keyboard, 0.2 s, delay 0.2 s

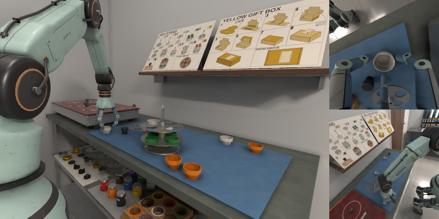R -303 242 895, 0 100 0, 11 0 99, 62, tips 0 -39 147, 34 19 147, -33 19 146. Base. Camera 291, 0 17 99, 100 -2 0

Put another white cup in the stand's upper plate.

> f1
